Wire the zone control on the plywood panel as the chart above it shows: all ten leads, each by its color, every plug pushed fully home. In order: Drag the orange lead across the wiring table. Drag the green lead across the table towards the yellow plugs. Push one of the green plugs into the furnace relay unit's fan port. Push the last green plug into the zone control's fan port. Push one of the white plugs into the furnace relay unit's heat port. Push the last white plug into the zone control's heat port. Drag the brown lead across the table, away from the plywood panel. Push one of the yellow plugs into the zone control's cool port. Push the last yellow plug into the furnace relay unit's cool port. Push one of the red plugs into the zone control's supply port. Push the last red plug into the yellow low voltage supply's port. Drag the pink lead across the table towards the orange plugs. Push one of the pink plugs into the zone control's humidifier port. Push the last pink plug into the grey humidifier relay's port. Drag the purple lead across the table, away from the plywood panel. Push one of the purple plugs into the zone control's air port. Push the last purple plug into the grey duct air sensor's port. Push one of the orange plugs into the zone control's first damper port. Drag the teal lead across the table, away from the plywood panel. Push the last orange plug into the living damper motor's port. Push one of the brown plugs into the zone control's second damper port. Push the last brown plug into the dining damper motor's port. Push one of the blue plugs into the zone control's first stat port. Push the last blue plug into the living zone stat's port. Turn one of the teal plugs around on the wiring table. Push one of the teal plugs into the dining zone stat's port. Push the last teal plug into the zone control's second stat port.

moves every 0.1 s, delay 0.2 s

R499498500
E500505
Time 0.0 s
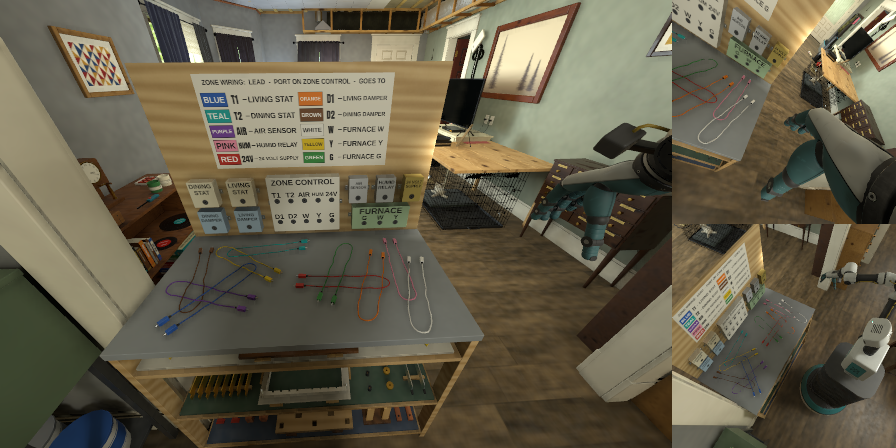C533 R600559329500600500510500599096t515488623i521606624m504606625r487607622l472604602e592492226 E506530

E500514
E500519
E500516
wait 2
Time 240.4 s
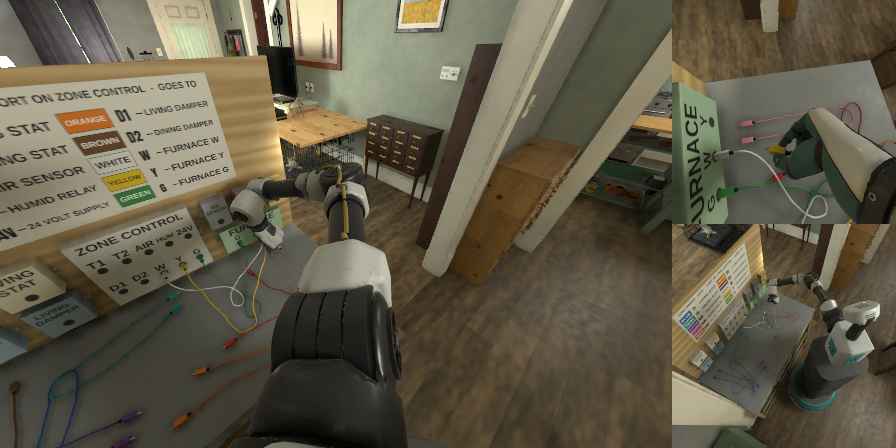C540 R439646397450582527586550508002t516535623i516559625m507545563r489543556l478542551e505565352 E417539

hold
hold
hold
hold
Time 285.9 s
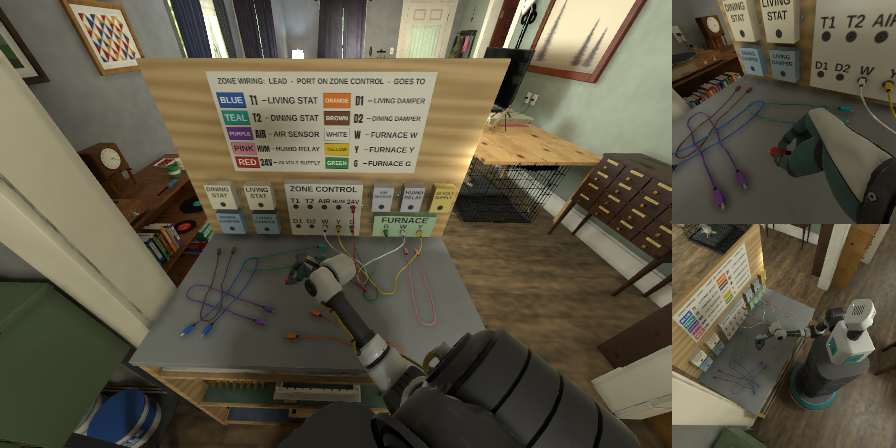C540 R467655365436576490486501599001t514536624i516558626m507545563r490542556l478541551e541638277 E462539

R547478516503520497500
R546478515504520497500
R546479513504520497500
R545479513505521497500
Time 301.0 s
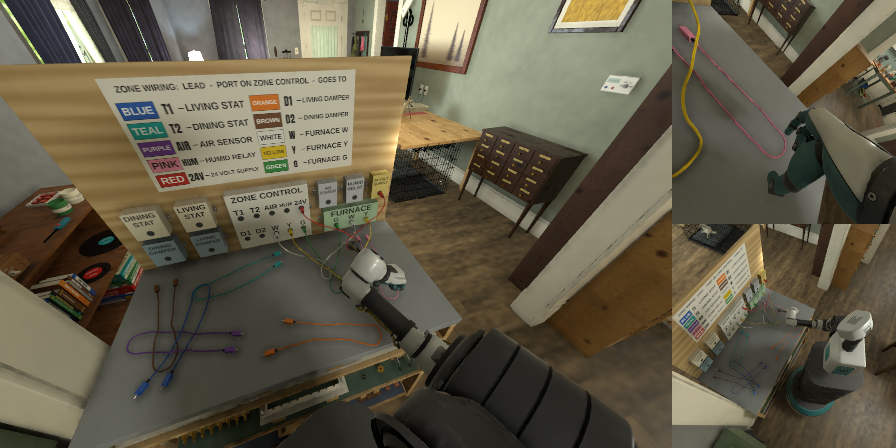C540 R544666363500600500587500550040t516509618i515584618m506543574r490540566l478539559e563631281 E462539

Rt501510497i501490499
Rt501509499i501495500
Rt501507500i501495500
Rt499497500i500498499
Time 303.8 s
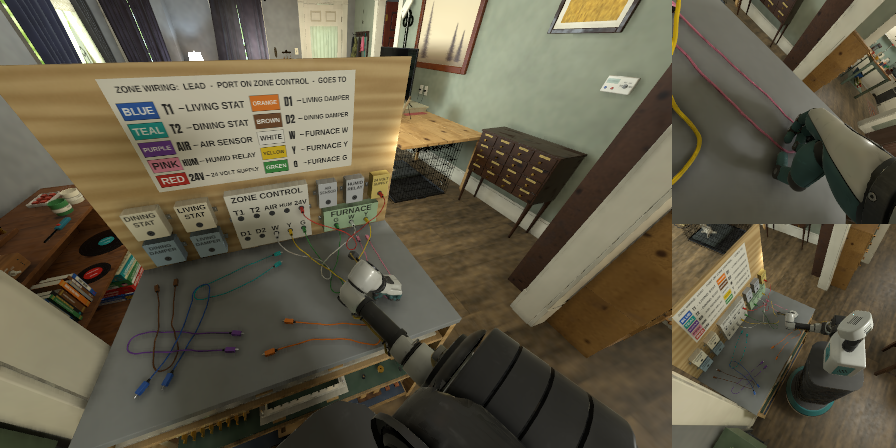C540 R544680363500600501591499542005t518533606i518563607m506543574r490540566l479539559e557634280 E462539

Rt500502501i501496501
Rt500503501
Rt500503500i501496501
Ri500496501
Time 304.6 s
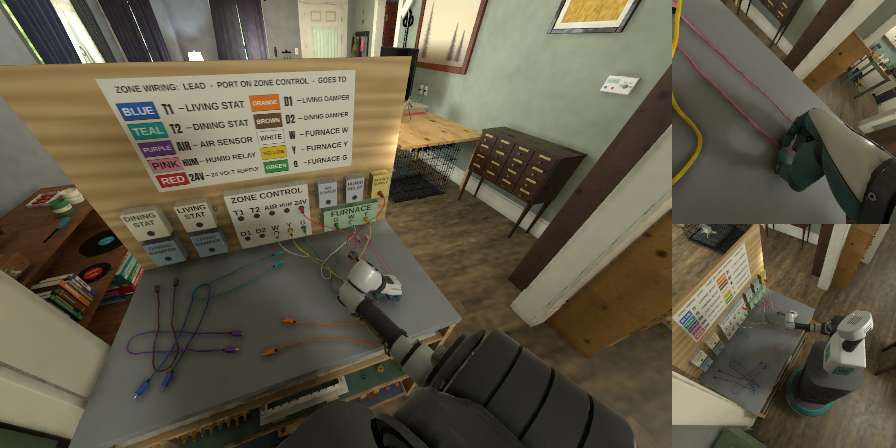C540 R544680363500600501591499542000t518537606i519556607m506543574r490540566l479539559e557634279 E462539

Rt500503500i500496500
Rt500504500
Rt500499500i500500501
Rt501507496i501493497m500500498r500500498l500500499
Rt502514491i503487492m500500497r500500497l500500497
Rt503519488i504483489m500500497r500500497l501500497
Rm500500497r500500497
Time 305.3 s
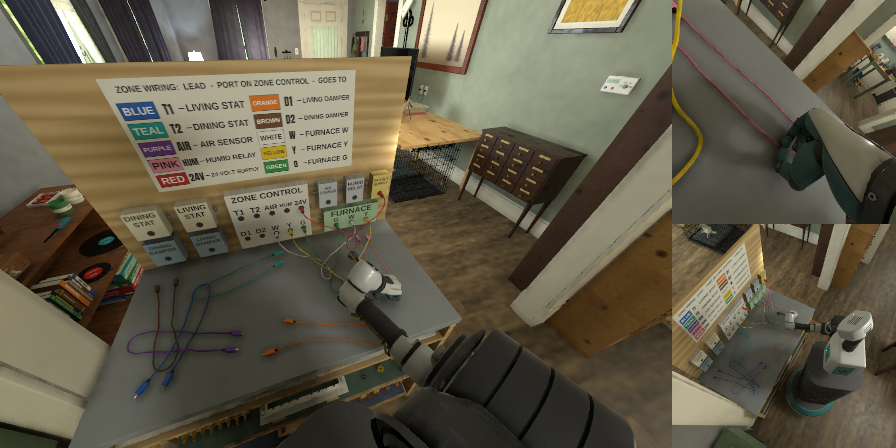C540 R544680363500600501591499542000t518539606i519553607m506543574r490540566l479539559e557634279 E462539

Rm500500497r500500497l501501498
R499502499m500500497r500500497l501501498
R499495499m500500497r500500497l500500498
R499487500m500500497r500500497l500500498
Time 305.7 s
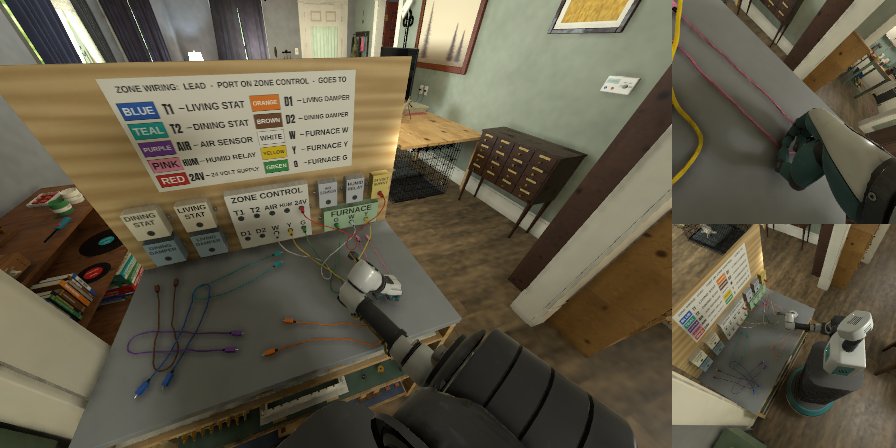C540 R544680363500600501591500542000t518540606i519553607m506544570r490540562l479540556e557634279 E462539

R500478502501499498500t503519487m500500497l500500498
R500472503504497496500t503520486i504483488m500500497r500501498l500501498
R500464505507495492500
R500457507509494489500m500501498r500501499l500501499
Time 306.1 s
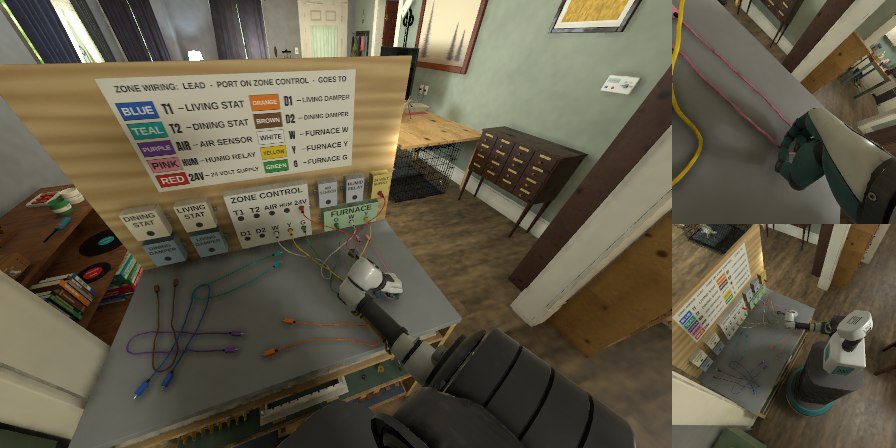C540 R544676363500600500591499542000t518540607i519552607m506544566r490540559l479540553e558633280 E462539

R500450508511494487500r500501499l500501499
R500448506512494486500m500501499
R500445504513493485500r499501499
R499443503512493484500r499501499
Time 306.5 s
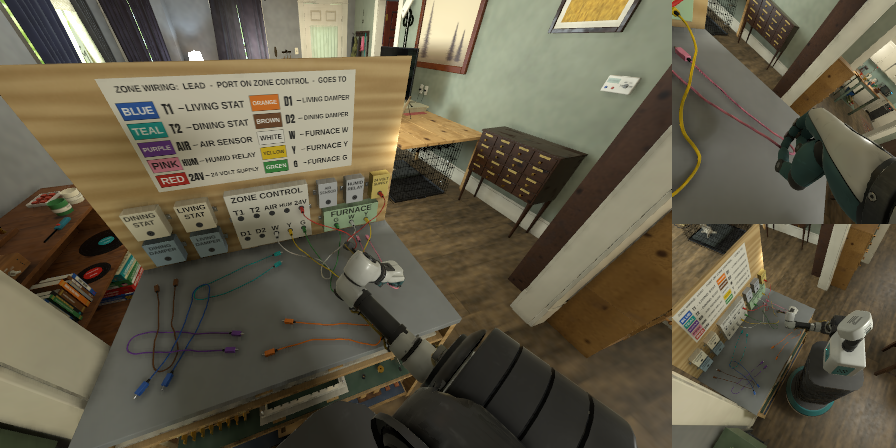C540 R545661366512599512586484548000t518540607i519552608m506544563r490541557l478541551e557633280 E462539

R499442502511494485500
R498441501511495485500
R498441500510496485500
R498441499509497485500r500501500
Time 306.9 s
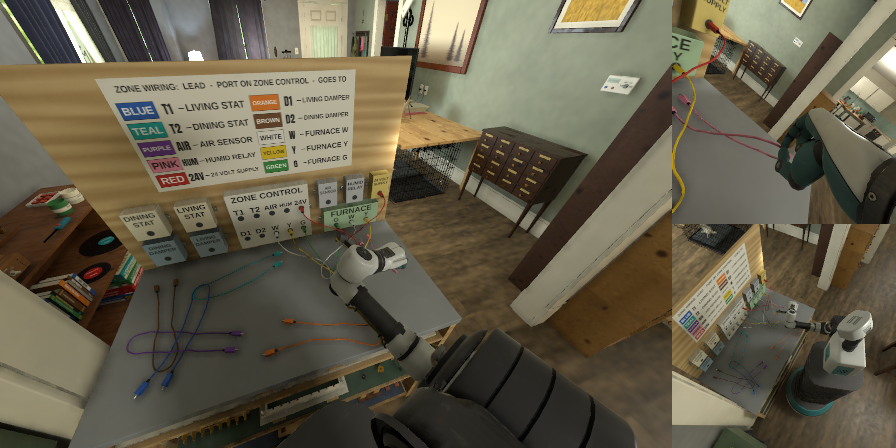C540 R546640368529591528576460551000t518540607i519552608m506545563r490542556l478542551e556634281 E462539

R498440499508497486500
R498440499507498487500
R499440499506498488500
R499440499505499489500
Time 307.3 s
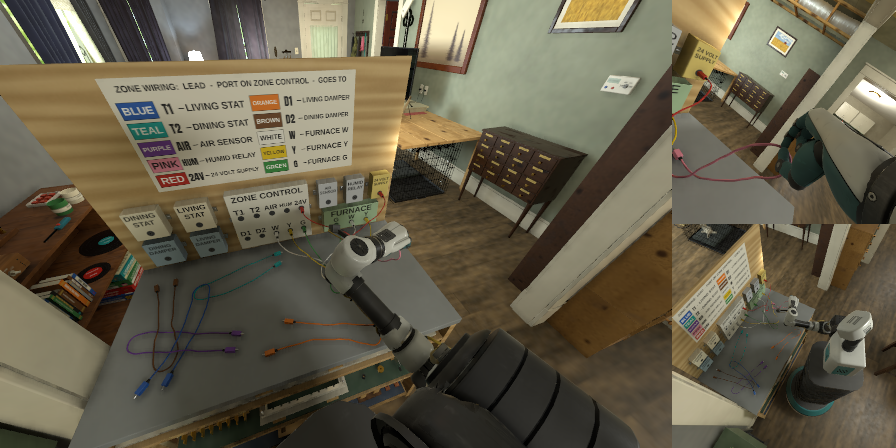C540 R546617369544580540564440548000t518540607i519552608m506545563r490543556l478542551e554633285 E462539

R500440498505499489500
R500440498504499490500
R501441497503498490500
R502442496503498491500
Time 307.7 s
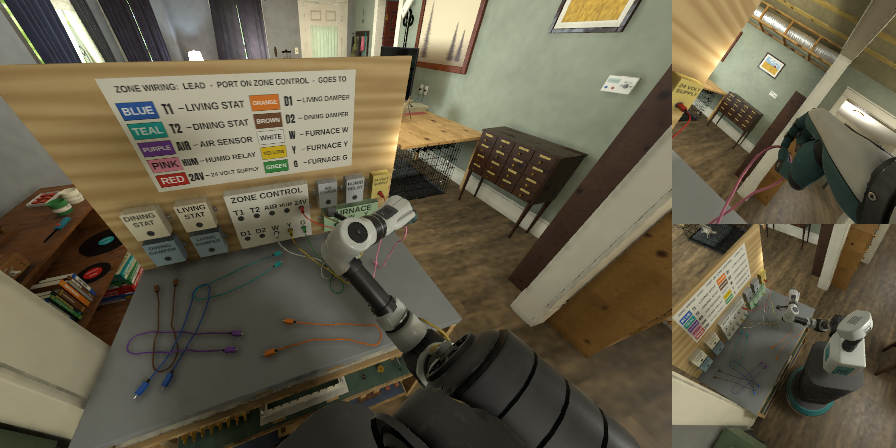C540 R546595369554570546554429545000t518540607i519552608m506545563r490543556l478542551e550630294 E462539

R502450496502499492500
R502460496502499494500
R501476497
R500489497
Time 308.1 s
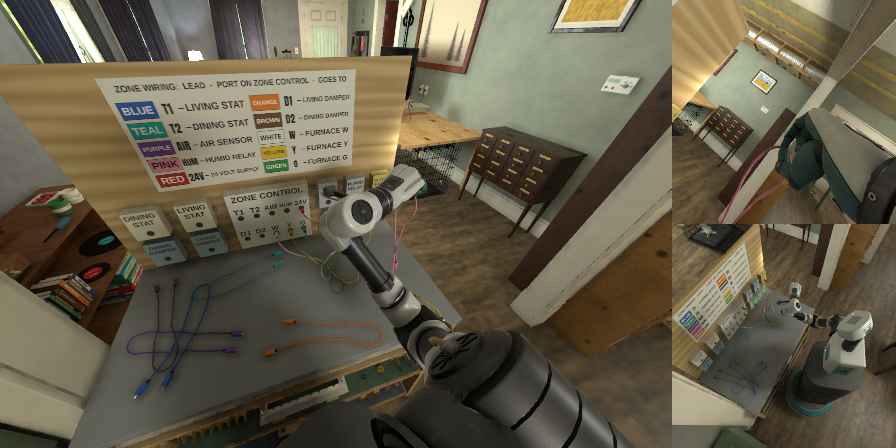C540 R548573368561561550544421543000t518540607i519552608m506545563r490543556l478542551e547624304 E462539

hold
hold
hold
hold
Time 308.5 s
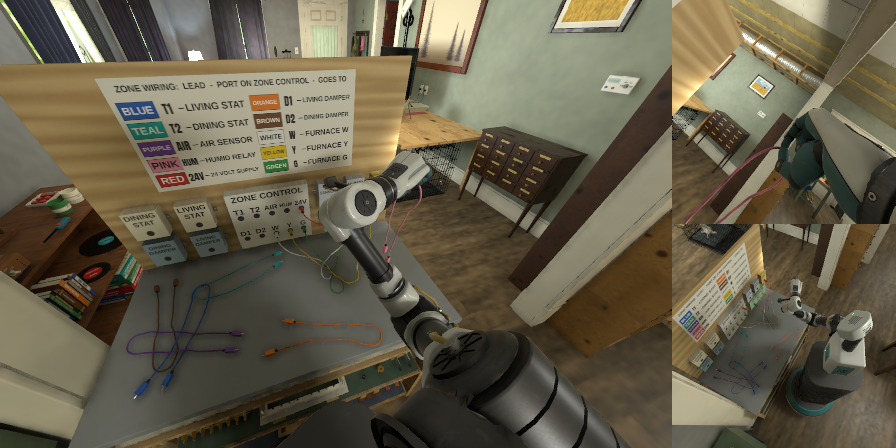C540 R548567367563559551541420543000t518540607i519552608m506545563r490543556l478542551e546622307 E462539

hold
hold
hold
R498498499
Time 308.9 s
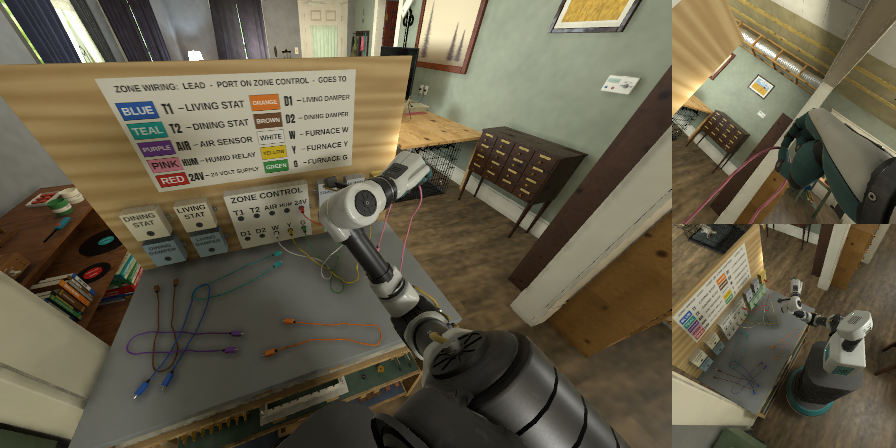C540 R548567367563559551541420543000t518540607i519552608m506545563r490543556l478542551e546622307 E462539

hold
hold
hold
hold
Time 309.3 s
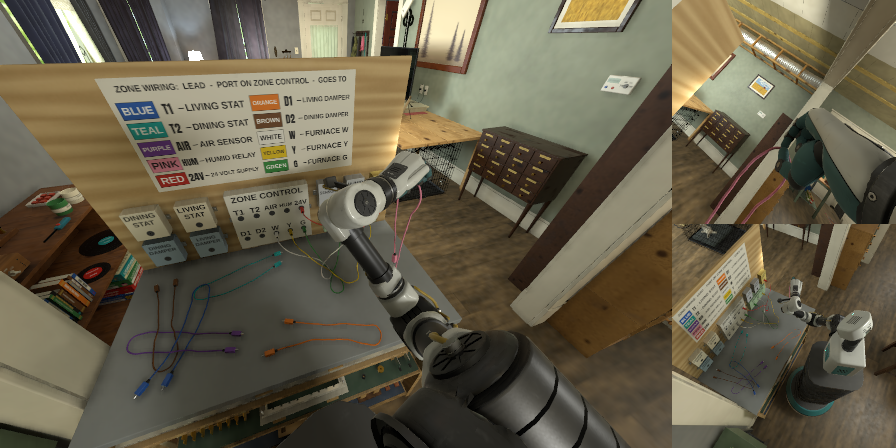C540 R548567367563559551541420543000t518540607i519552608m506545563r490543556l478542551e546622307 E462539

hold
hold
hold
hold
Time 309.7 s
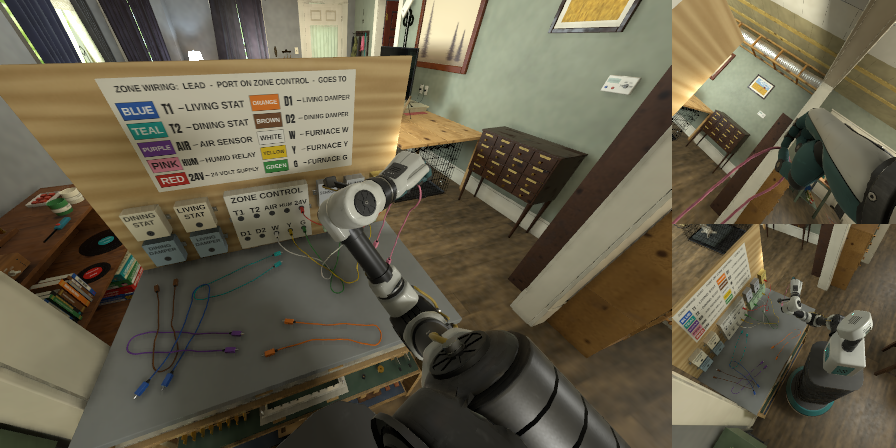C540 R548567367563559551541420543000t518540607i519552608m506545563r490543556l478542551e546622307 E462539

hold
hold
hold
hold
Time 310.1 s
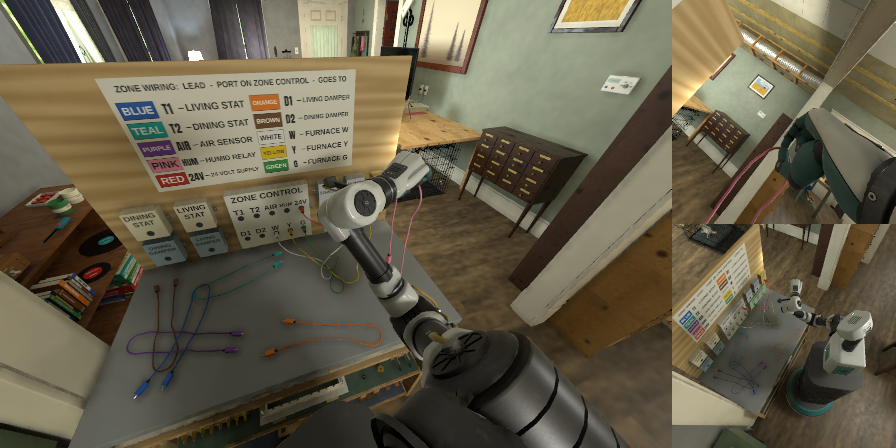C540 R548567367563559551541420543000t518540607i519552608m506545563r490543556l478542551e546622307 E462539

hold
hold
hold
hold
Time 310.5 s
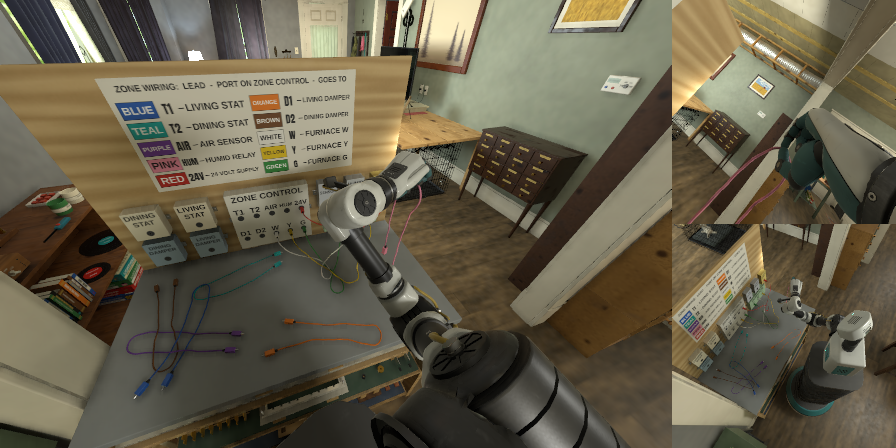C540 R548567367563559551541420543000t518540607i519552608m506545563r490543556l478542551e546622307 E462539

hold
hold
hold
hold
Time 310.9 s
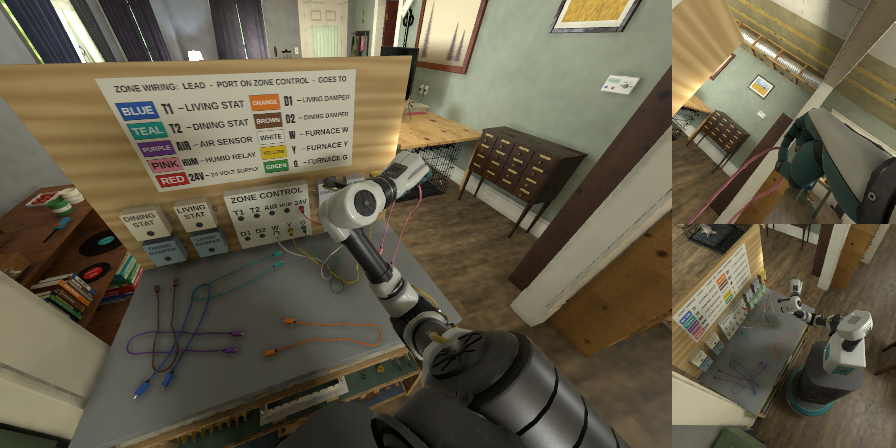C540 R548567367563559551541420543000t518540607i519552608m506545563r490543556l478542551e546622307 E462539

hold
hold
hold
hold
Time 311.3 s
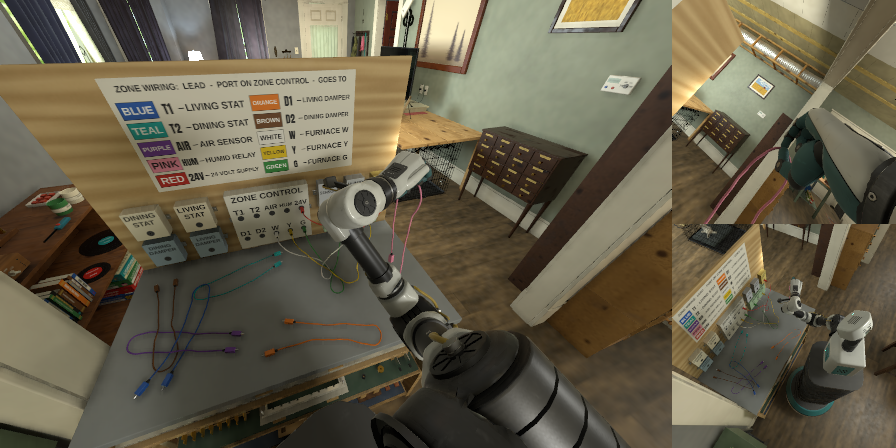C540 R548567367563559551541420543000t518540607i519552608m506545563r490543556l478542551e546622307 E462539

hold
hold
hold
hold
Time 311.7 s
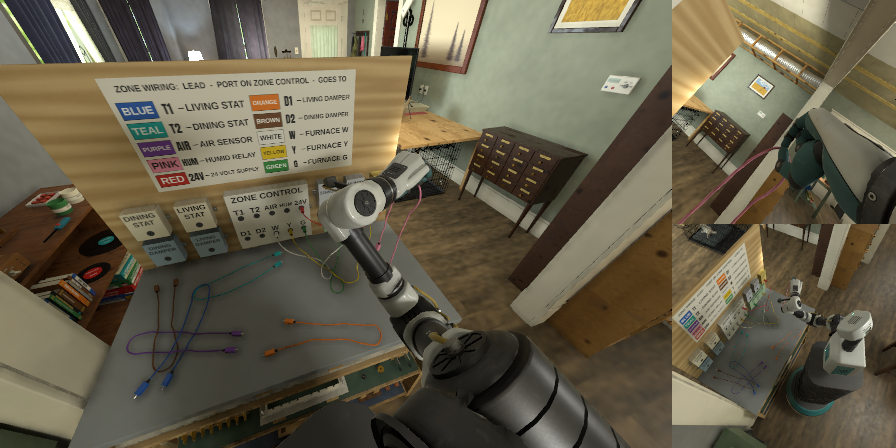C540 R548567367563559551541420543000t518540607i519552608m506545563r490543556l478542551e546622307 E462539

hold
hold
hold
hold
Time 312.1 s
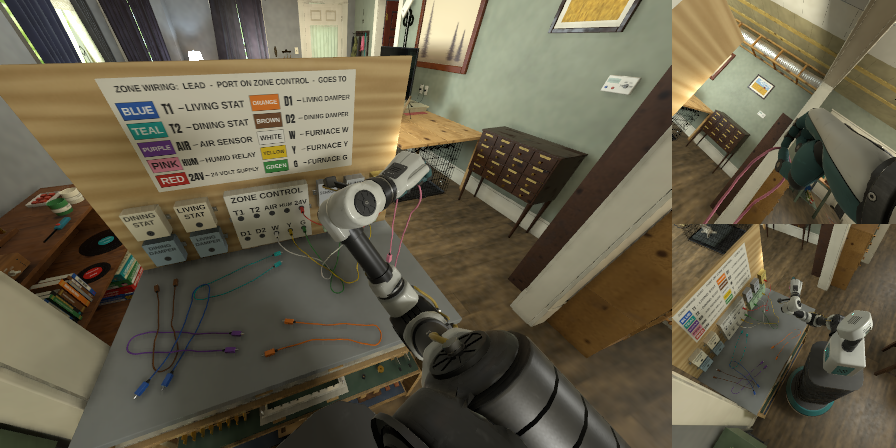C540 R548567367563559551541420543000t518540607i519552608m506545563r490543556l478542551e546622307 E462539

R502514493497500496500
R505530489493501493500
R504545487488499494500
R499548489485497497500
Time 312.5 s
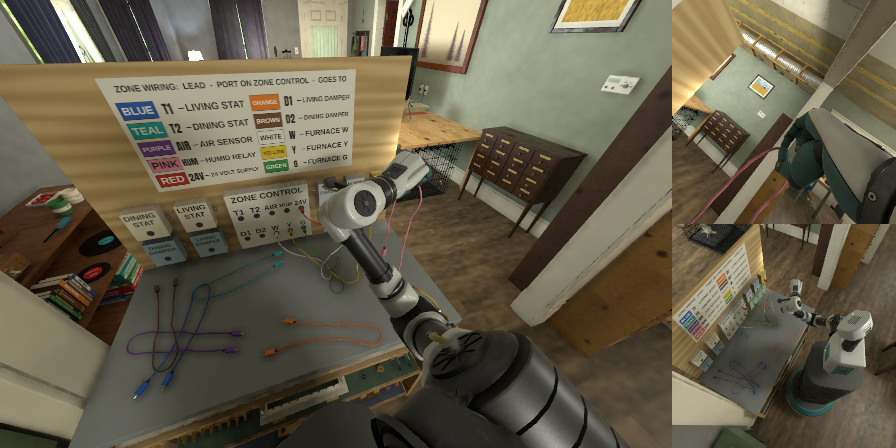C540 R548569367563559550540420544000t518540607i519552608m506545563r490543556l478542551e547623306 E462539

R490544491484494502500
R482536494484491505500
R477528496485488507500
R476525498485486507500
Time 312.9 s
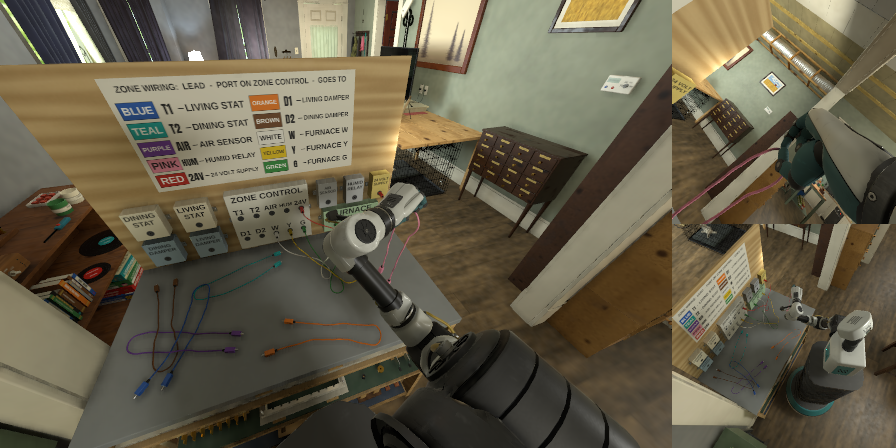C540 R548587363565564542535427558000t518540607i519552608m506545563r490543556l478542551e552629294 E462539

R477522498486486506500
R478521499486485505500
R477520499486484504500
R477519499486484503500
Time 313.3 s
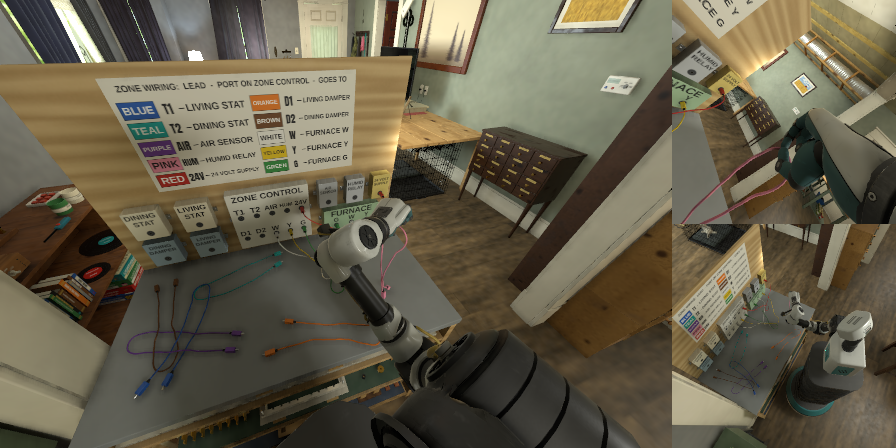C540 R540598362552577538529443577000t518540607i519552608m506545563r490543556l478542551e546633289 E462539

R478517499487483502500
R479516499488483501500
R479515500488482501500
R479515500489483500500
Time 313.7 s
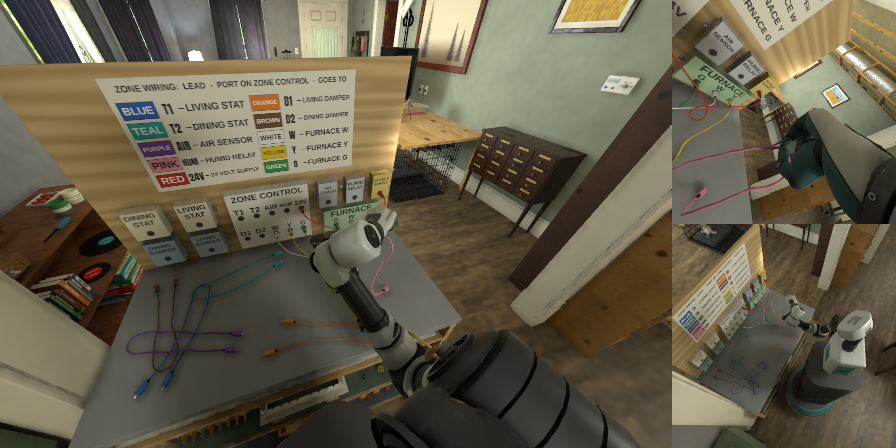C540 R532606361542585533514459590000t518540607i519552608m506545563r490543556l478542551e543634287 E462539

R480514500489482499500
R480514499489482499500
R481513498490482498500
R482513498490482498500
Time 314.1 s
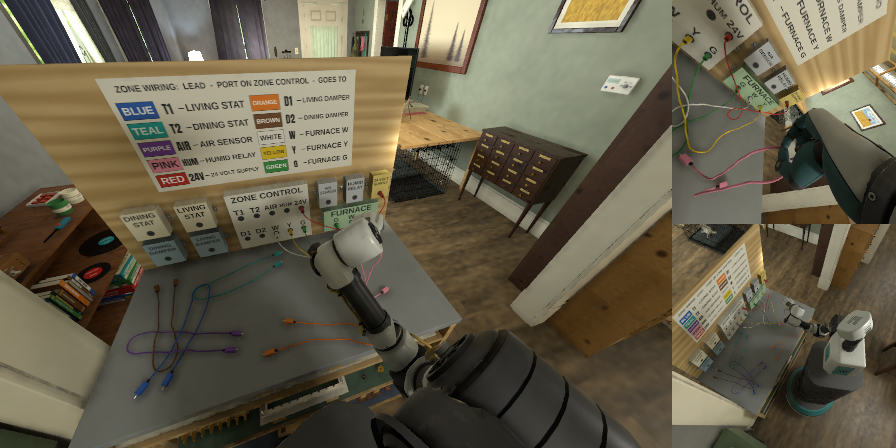C540 R524612362535589528492473596000t518540607i519552608m506545563r490543556l478542551e543634286 E462539

R483513498490481498500
R483512497490481497500
R483512496491481497500
R482513495491482498500
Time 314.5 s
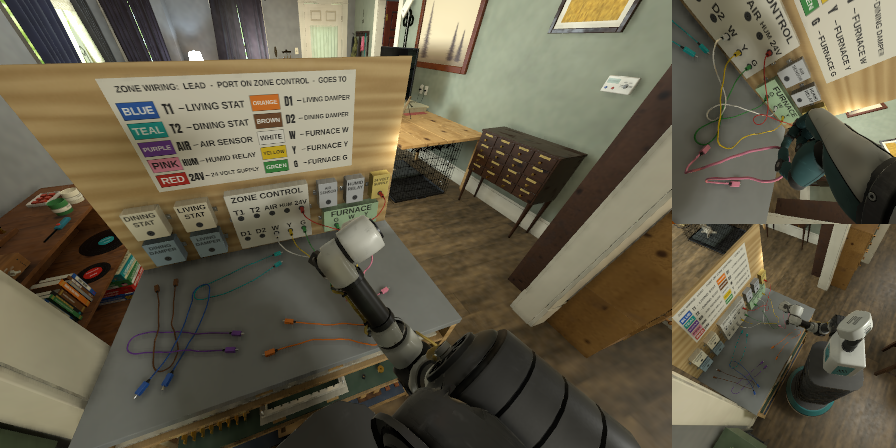C540 R517618361531592523468487594000t518540607i519552608m506545563r490543556l478542551e547633288 E462539

R483513495491481498500
R483513494491481497500
R483513494491481497500
R482513494491482498500
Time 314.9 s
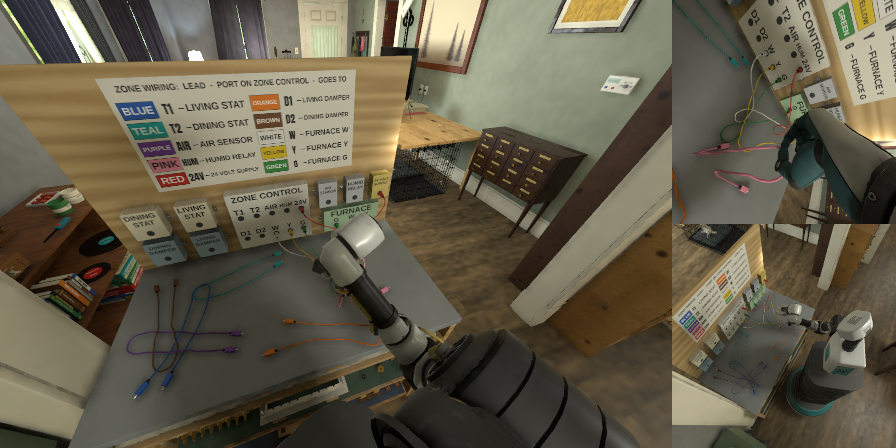C540 R511624360529594519446500584000t518540607i519552608m506545563r490543556l478542551e549632289 E462539

R482513494491481499500
R482514494492481499500
R482515495492481499500
R480516495491481500500
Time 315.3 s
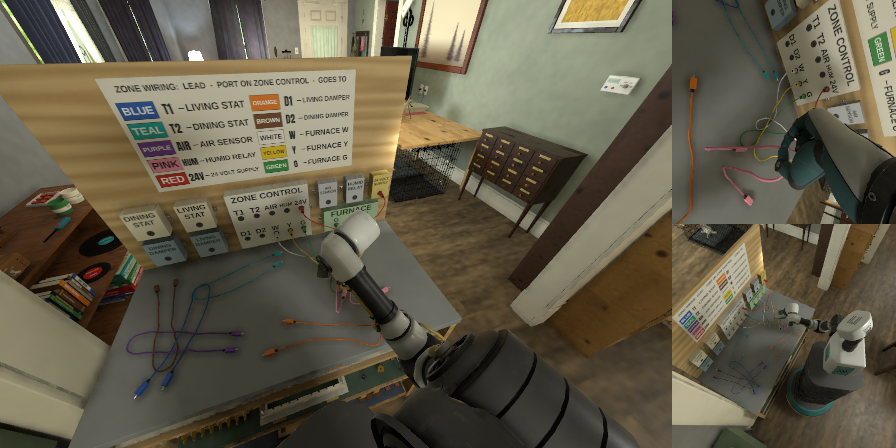C540 R505629358528595515427511567000t518540607i519552608m506545563r490543556l478542551e549631291 E462539

R478517495491481501500
R477519495490481502500
R475521495490482503500
R473523495489483504500
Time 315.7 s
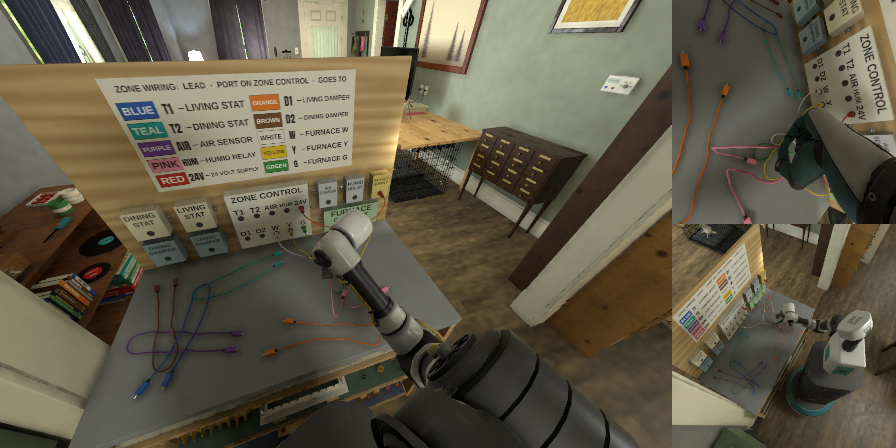C540 R498636356526596511413518545000t518540607i519552608m506545563r490543556l478542551e547631292 E462539

R470526495488484505500
R467528496487484505500
R465530496487485506500
R463532495486486507500
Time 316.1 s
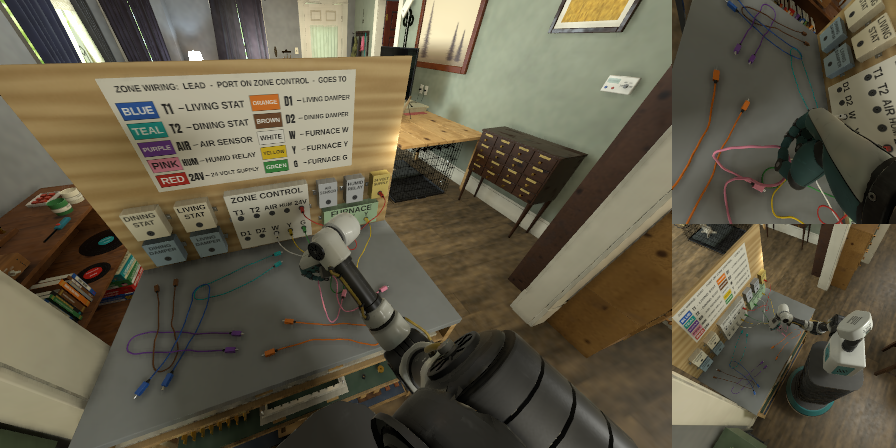C540 R488645354520598502404519521000t519540607i519552608m506545563r490543556l478542551e540632293 E462539

R462533494486488508500
R461533494486490508500
R462531494486492507500
R464530494487493507500
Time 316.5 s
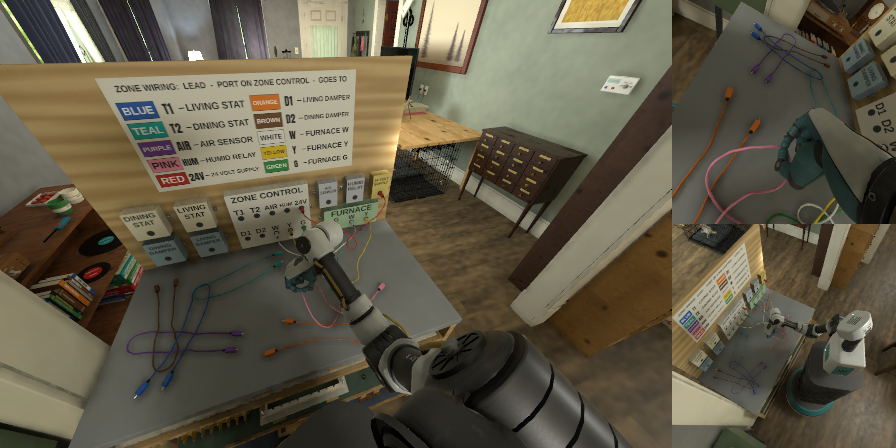C540 R474658352512598487401512500000t519540607i519552608m506545563r490543556l478542551e529631295 E462539

R471528494490495506500
R480526494493497504500
R489523494
R496520496499499501500
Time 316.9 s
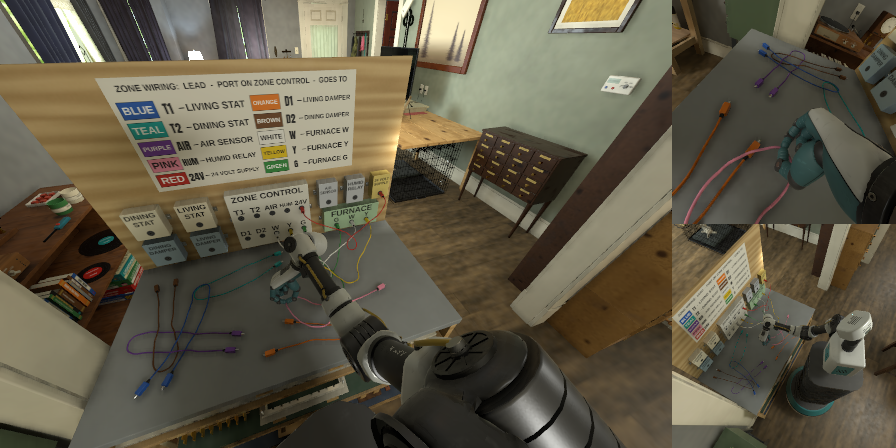C540 R461670349506595471401503489000t519540607i519552608m506545563r490543556l478542551e518627299 E462539

R500512498
hold
R500499499
hold
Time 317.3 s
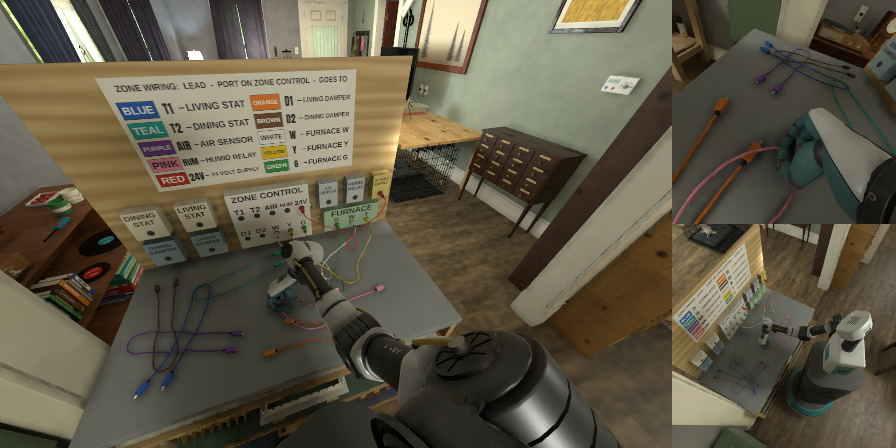C540 R458678348505594467401500487000t519540607i519552608m506545563r490543556l478542551e515626299 E462539

hold
hold
hold
R501498499
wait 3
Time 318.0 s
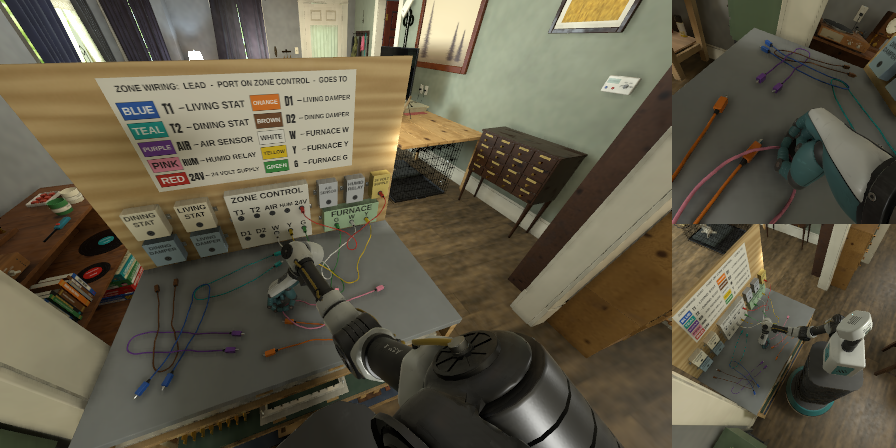C540 R458678348504595468401500487000t519540607i519552608m506545563r490543556l478542551e515626299 E462539

R500499499
R501499499t500512492i502491492m500500502r500499502l500499501
Rt499495498i500507498m500499504r500496504l500499503
Rt498485500i497518500m500499509r500498508l501497506
R500496499t498481502i497519501m500500507r500499507l501498507
R500492500t499486501i498512501m500500506
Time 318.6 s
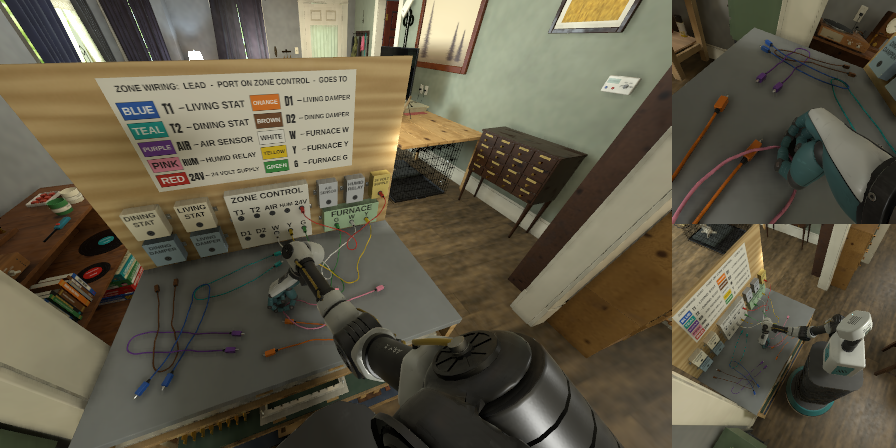C540 R459678348504595468401500487000t519540606i520554607m506544565r490541558l478541552e515626299 E462539

R499484501t499495500m500500504r500500502
R499476502r500500501
R499466504m500500501
R499461505
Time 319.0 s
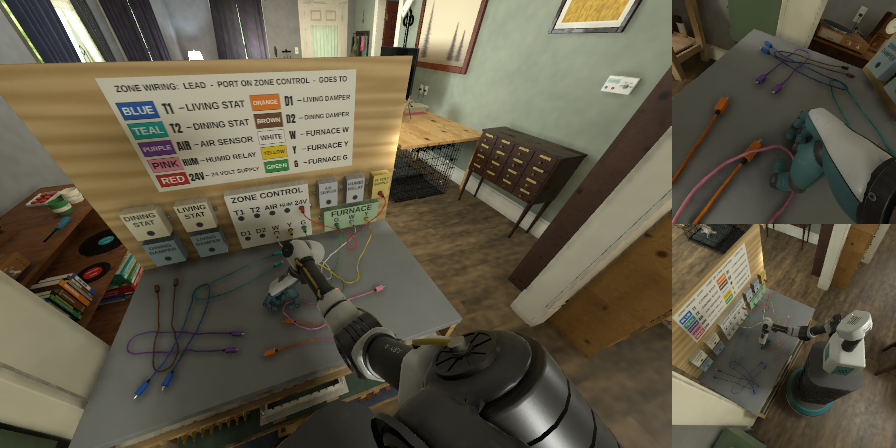C540 R459676349504595468401500487020t517522607i517572608m506544573r490540565l479539559e515626300 E462539

R499470503
R499485500
hold
hold
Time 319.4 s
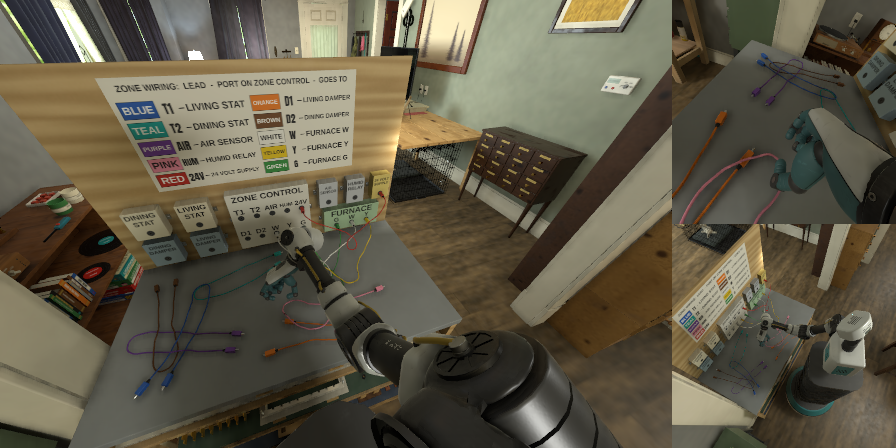C540 R458664351504595468401500487020t516522607i517572608m506544574r490540566l479539559e516625302 E462539

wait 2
Rt501498504i499503506
Rt501489513i498514515
Rt502477516i498526515
Rt498471511i500527508
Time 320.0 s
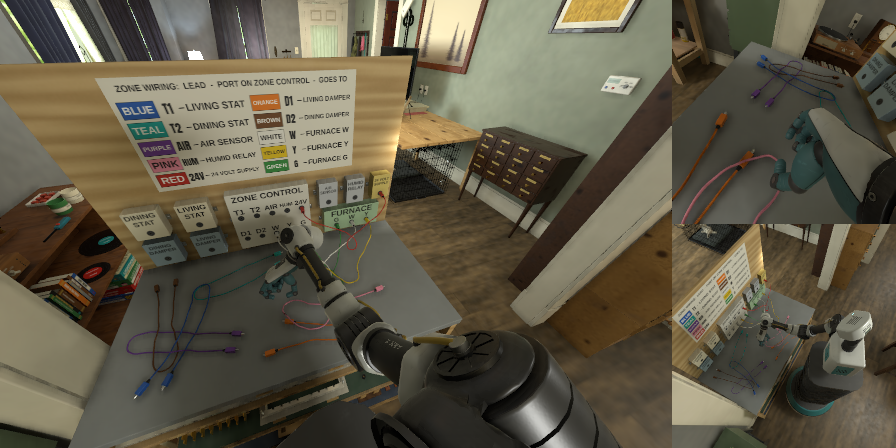C540 R458664351504595468401500487021t517522608i516573610m506544574r490540566l479539559e515624302 E462539

Rt499478503
Rt498489499i501506499
Rt499496499
hold
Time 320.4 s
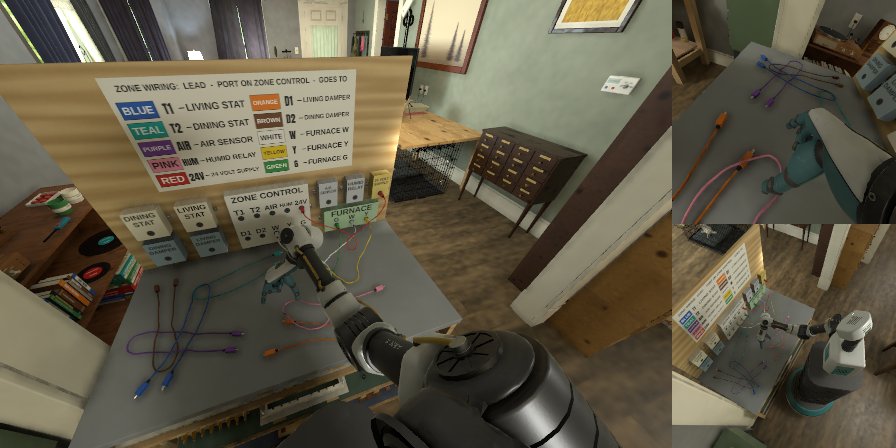C540 R458664351504595468401500487067t516492624i515604624m506544574r490540566l479539559e515624302 E462539

hold
Ri500503499
R501498499t500505501i500494500
R506497501503503498500t500511501i500488500
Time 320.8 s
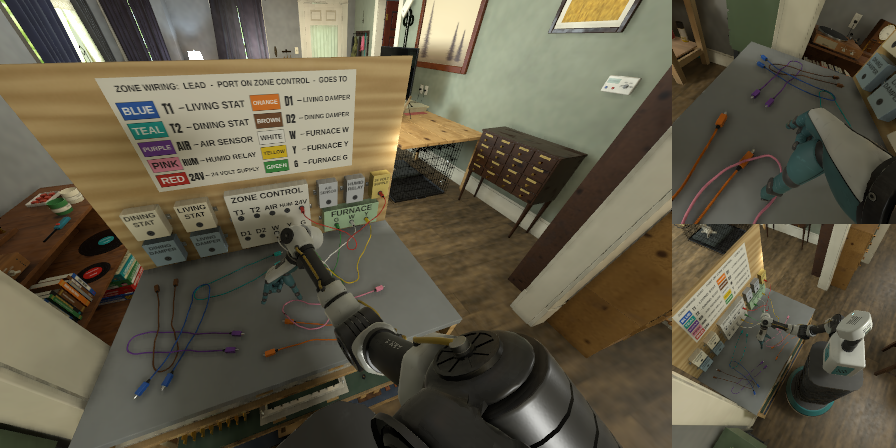C540 R458664351504595468401500487070t515488623i515602625m506544574r490540566l479539559e515624302 E462539

R512496502505506495500t500513501i500486500
R518495503508509492500t500513500i500487500
R523494504510512491500t500512500i500486500
R527494505512513491500t500512500i500487500
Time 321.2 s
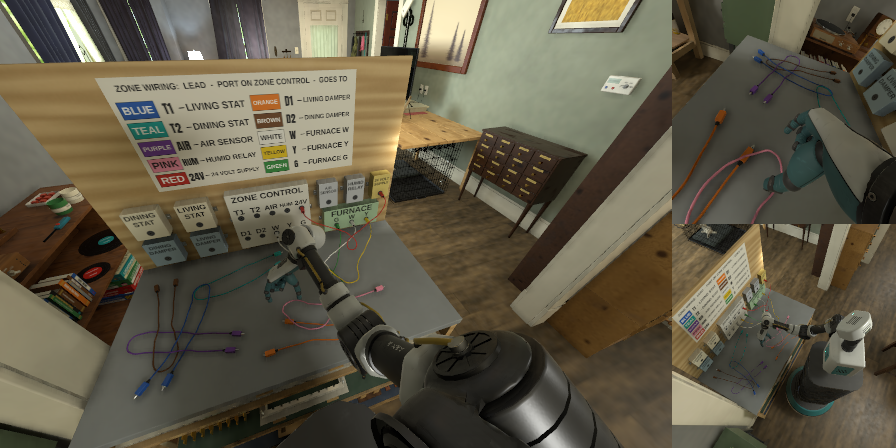C540 R461663351507596471400505492051t515500624i515589625m506544574r490540566l479539559e517626301 E462539

R529495506512514490500t500512500i500488500
R530496505512514490500t500511500i500496500
R529496505512515491500t500509500i500496500
R531498506513515491500t500500499i500497500
